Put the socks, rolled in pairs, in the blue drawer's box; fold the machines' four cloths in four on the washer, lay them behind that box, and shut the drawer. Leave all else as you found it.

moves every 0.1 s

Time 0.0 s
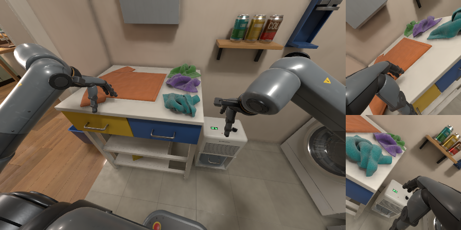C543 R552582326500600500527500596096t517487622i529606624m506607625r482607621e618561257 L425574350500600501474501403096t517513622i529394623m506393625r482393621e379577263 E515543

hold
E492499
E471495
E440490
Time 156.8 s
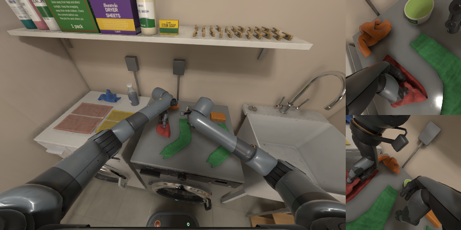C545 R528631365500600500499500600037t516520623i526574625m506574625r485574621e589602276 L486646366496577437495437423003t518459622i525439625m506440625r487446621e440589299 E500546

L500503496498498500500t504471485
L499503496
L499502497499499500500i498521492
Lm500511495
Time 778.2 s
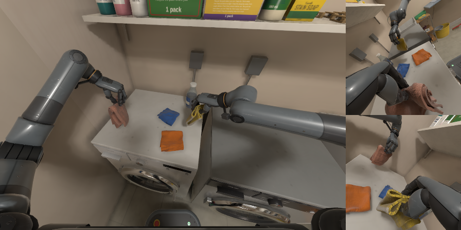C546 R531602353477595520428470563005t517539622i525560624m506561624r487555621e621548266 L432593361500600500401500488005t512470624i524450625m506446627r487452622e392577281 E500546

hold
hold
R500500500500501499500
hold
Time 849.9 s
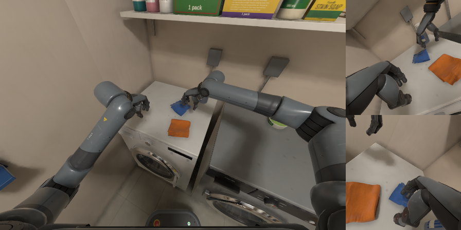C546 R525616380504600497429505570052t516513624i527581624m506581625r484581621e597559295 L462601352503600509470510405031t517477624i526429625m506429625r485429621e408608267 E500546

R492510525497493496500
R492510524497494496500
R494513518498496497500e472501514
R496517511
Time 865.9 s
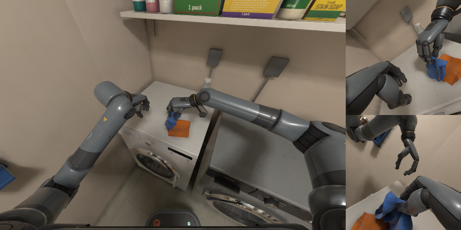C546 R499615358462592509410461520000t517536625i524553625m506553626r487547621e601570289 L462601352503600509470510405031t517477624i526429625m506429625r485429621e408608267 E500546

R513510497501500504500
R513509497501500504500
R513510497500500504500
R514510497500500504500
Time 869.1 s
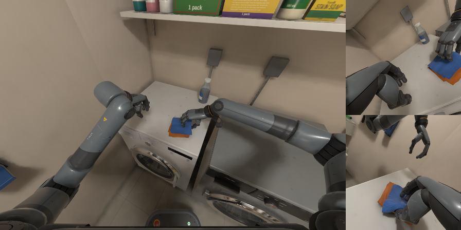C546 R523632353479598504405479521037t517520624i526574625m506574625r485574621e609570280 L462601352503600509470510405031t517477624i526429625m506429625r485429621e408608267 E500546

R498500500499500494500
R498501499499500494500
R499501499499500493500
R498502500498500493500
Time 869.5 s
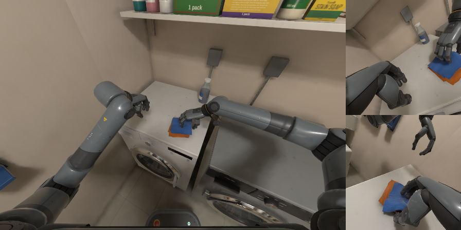C546 R522632353489599503403489521051t517513624i527580625m506581625r484581621e608568283 L462601352503600509470510405031t517477624i526429625m506429625r485429621e408608267 E500546

R498503500498500492500
R498504501498500491500
R497505500498500491500
R498504500498500491500
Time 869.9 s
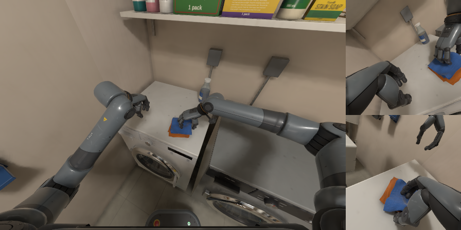C546 R522633353500600500402500521051t517513624i527581625m506581625r484581621e604566287 L462601352503600509470510405031t517477624i526429625m506429625r485429621e408608267 E500546

R499504500498500492500
R499502500499500495500
hold
hold
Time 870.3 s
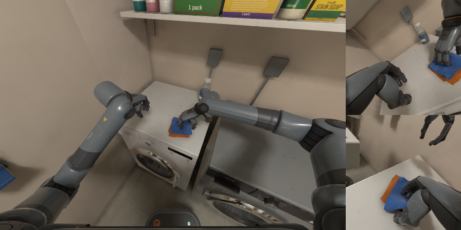C546 R522635353510599498403510521051t517513624i527581625m506581625r484581621e602566289 L462601352503600509470510405031t517477624i526429625m506429625r485429621e408608267 E500546

R500500500
Rt500499500i500501500m500501500r500501500
R500501500
R501502500
R505502498500501500500
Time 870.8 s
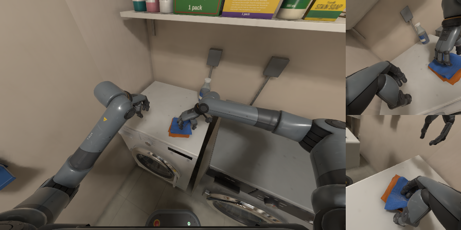C546 R522635353510600498403510521053t517512624i527581625m506581625r484581621e602566289 L462601352503600509470510405031t517477624i526429625m506429625r485429621e408608267 E500546

R509501496500503500500
R512500495500504500500
R513500496500504500500
R512500496500504500500
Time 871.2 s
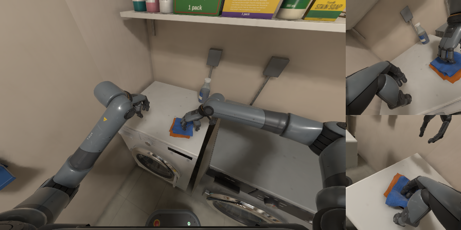C546 R527635351509600497404510527053t517512624i527582625m506581625r484582621e606565286 L462600352503600509470510405031t517477624i526429625m506429625r485429621e408608267 E500546

R511500496500504500500
R511500496500504500500
R511500495500504500500
R511501495500504501500e509492491
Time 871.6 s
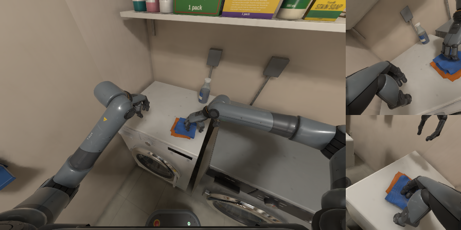C546 R532635349509600497406509533053t517512624i527582625m506582625r484582621e610564282 L462601352503600509470510405031t517477624i526429625m506429625r485429621e408608267 E500546

R511501496501504502500e509494490
R511500496501504502500
R512501496501504502500
R511501496501505503500
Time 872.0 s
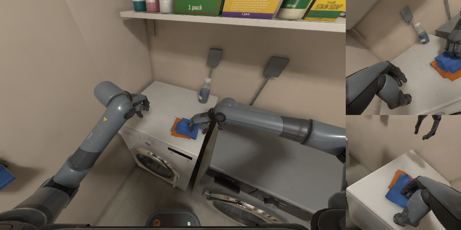C546 R537636347505600498408506539053t517512624i527582625m506582625r484582621e614562277 L462601352503600509470510405031t517477624i526429625m506429625r485429621e408608267 E500546

R511501495501505503500
R511501495501504503500
R511501496501503503500
R508502497502502506500
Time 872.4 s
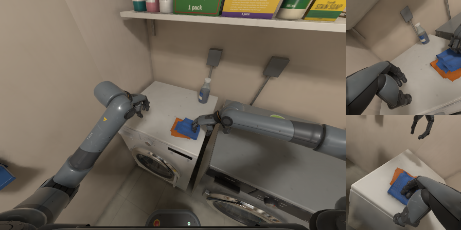C546 R541636345500600500410500544053t517512624i527582625m506582625r484582621e617560272 L462600352503600509470510405031t517477624i526429625m506429625r485429621e408608267 E500546

R506502498504501509500
R505503497505500510500
R505504497505500510500
R504504498505500510500
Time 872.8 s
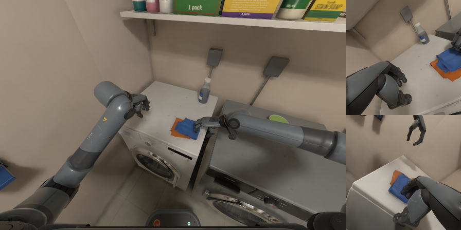C546 R543638344485599507412483544053t517512624i527582625m506582625r484582621e620560266 L462600352503600509470510405031t517477624i526429625m506429625r485429621e408608267 E500546

R504504499505500510500
R503504499505500511500
R502504499505500511500t500499500m500501500r500501500
R502504499505500510500
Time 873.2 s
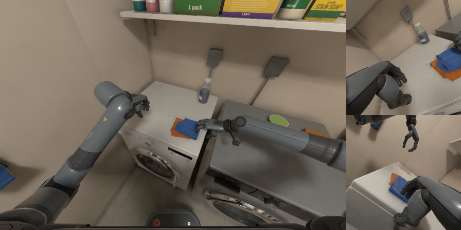C546 R543639344469594515416466542053t517512624i527582625m506582625r484582621e621565261 L462601352503600509470510405031t517477624i526429625m506429625r485429621e408608267 E500546

R502503499505500509500
R502503499505500508500
R503503500504500508500
R501502500502500505500
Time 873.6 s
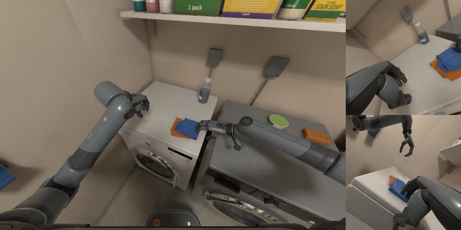C546 R544640344458588521421453539054t517512624i527582625m506582625r484582621e621573255 L462600352503600509470510405031t517477624i526429625m506429625r485429621e408608267 E500546

hold
R500500500
hold
R500499500r500498500
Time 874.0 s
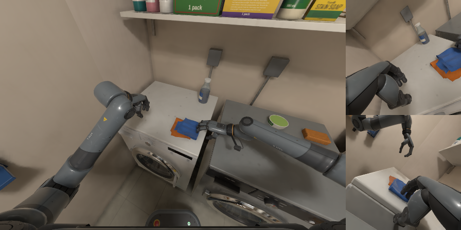C546 R544640344458588521421453539054t517512624i527582625m506582625r484582621e621574255 L462601352503600509470510405031t517477624i526429625m506429625r485429621e408608267 E500546

R499494500499500498500t500504500i500498500m500499500r501494500e502488505
R498488500498500496500t500501500i500499500r500499500
R497485500498500496500t500504500i500498500r500496500
R497485501497500495500t500502500i500498500m500497500r500499500
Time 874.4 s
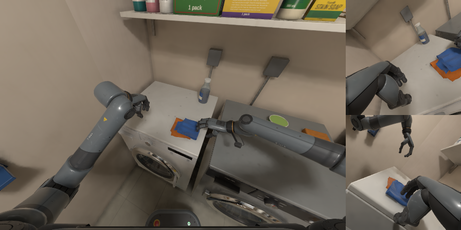C546 R543636344463591519419458541050t517514624i527580625m506582625r485579621e622568257 L462601352503600509470510405031t517477624i526429625m506429625r485429621e408608267 E500546

R495488502496500492500t500503500m500499500r500496500
R492492503494500489500t501508499i500495500m500497500r500501500
R491493503493500487500t500501500i500499500m500499500r500501500
R491492504494500487500t500498500m500498500
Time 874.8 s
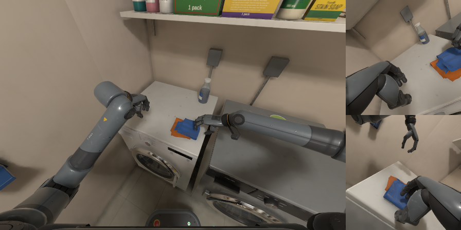C546 R541632345476596511414474543042t517519623i526577625m506579625r485578621e621558264 L462601352503600509470510405031t517477624i526429625m506429625r485429621e408608267 E500546

R491493504494500487500
R490494504494500487500i500501500
R488495506494500488500
R484497507495500489500
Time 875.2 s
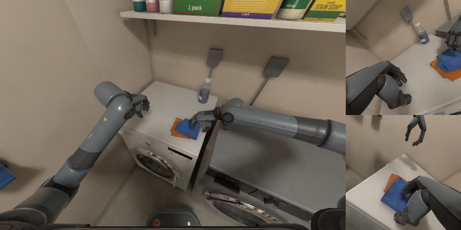C546 R536630348497600501411497545046t517515624i526578625m506578625r485578621e617557272 L462601352503600509470510405031t517477624i526429625m506429625r485429621e408608267 E500546

R482498508495500490500
R482498508495500490500m500501500
R483499508495500489500
R483499508495500489500e478500526
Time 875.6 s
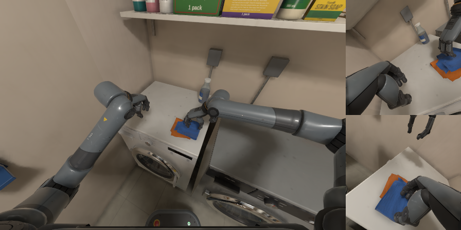C546 R529629351514599493412515544047t517515624i526578625m506579625r485578621e609559283 L462601352503600509470510405031t517477624i526429625m506429625r485429621e408608267 E500546

R482499508495500490500e476498526
R483499507496500491500
R489503504497500494500
R496506502
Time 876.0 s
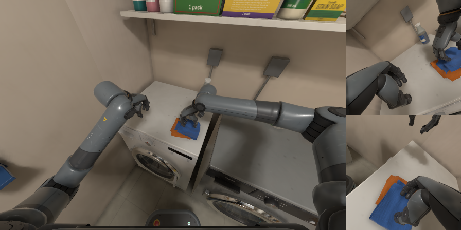C546 R524629353524596488414527543047t517515624i526578625m506579625r485578621e601558293 L462600352503600509470510405031t517477624i526429625m506429625r485429621e408608267 E500546

R500508500
R500508500
R500509500
R499508501
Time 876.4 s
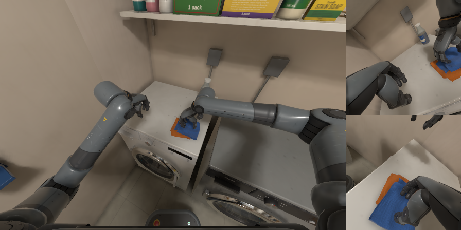C546 R524633353524596488414527543047t517515624i526578625m506579625r485578621e599560293 L462600352503600509470510405031t517477624i526429625m506429625r485429621e408608267 E500546

R496505502
R494502503
R493500503
R493500503
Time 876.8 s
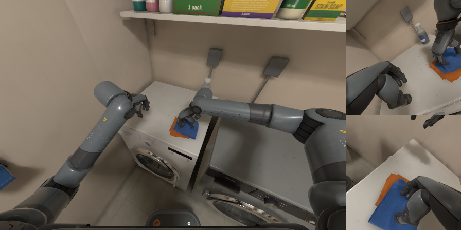C546 R521634355524596488414527543047t517515624i526578625m506578624r485578621e597561295 L462600352503600509470510405031t517477624i526429625m506429625r485429621e408608267 E500546

R493500503
R493500503
R492500503
R493500503
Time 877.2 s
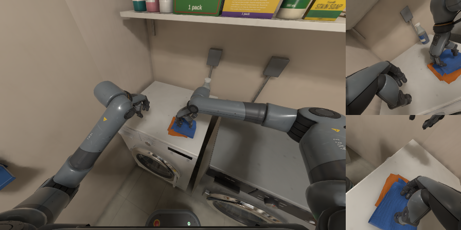C546 R518634356524596488414527543047t517515624i526578625m506578624r485578621e595562296 L462600352503600509470510405031t517477624i526429625m506429625r485429621e408608267 E500546

R496500502
hold
hold
R500499500
R500498500
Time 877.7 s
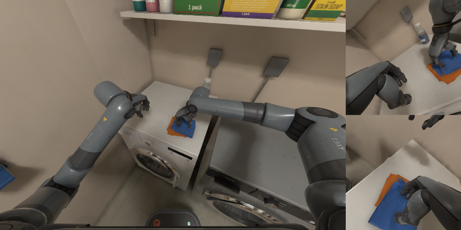C546 R517634357524596488414527543047t517515624i526578625m506579624r485578621e594562297 L462600352503600509470510405031t517477624i526429625m506429625r485429621e408608267 E500546

R498498501
R496499502
R494500503
R494500503
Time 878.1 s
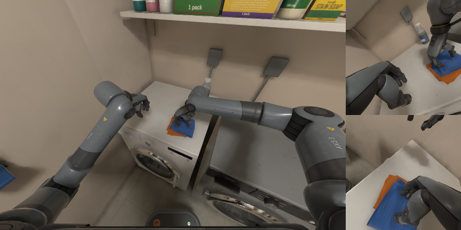C546 R516633357524596488414527543047t517515624i526578625m506579625r485578621e593562298 L462600352503600509470510405031t517477624i526429625m506429625r485429621e408608267 E500546

R495500502
R495500502
R495500502
R495500502
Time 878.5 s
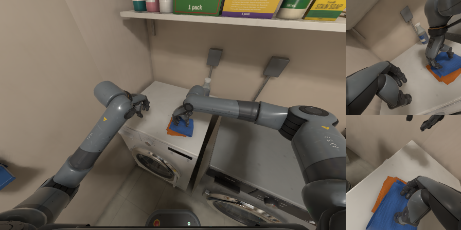C546 R513633358524596488414527543047t517515624i526578625m506579625r485578621e591563299 L462600352503600509470510405031t517477624i526429625m506429625r485429621e408608267 E500546

hold
hold
hold
R498500501
R495500502
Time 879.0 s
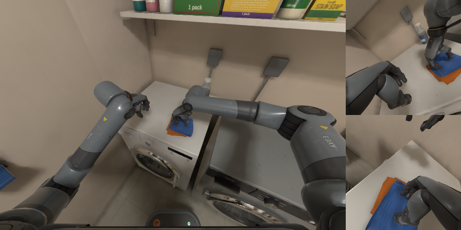C546 R512633359524596488414527543047t517515624i526578625m506579625r485578621e590563299 L462600352503600509470510405031t517477624i526429625m506429625r485429621e408608267 E500546

R494500502
R494500502
R494500502
R495500502
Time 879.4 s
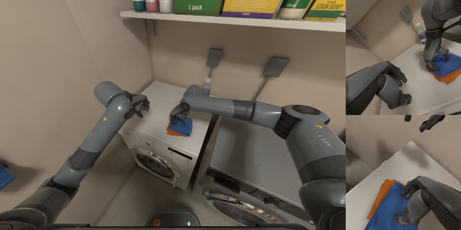C546 R510633360524596488414527543047t517515624i526578625m506579625r485578621e587563301 L462600352503600509470510405031t517477624i526429625m506429625r485429621e408608267 E500546

R495500502
R494500502
R494499502
R495499502
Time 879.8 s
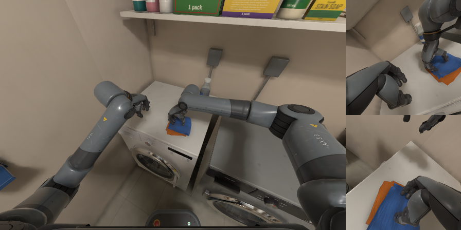C546 R508633361524596488414527543047t517515624i526578625m506579625r485578621e585564302 L462600352503600509470510405031t517477624i526429625m506429625r485429621e408608267 E500546

hold
hold
hold
R501496499501500501500t500499500i500501500r500501500
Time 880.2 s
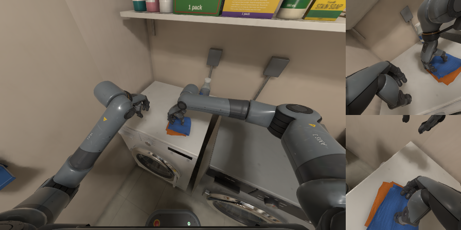C546 R507633361524596488414527543047t517515624i526578625m506579625r485578621e584564302 L462600352503600509470510405031t517477624i526429625m506429625r485429621e408608267 E500546

R501492499501500502500
R502490499501500502500e506494498
R504490499501500502500t500498500i500502500m500503500r500503500e508493497
R508494497501498503500t500494500i501506500m500506500r499506500e512496494
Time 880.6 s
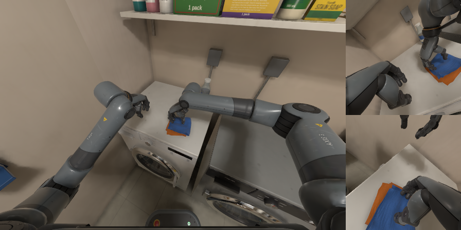C546 R508630361521597490413524543049t517514624i526579625m506579625r485579621e587562301 L462601352503600509470510405031t517477624i526429625m506429625r485429621e408608267 E500546

R514499495501496504500m500506500
R517501493501496504500
R517501493502496503500
R517500494502496503500r500501500
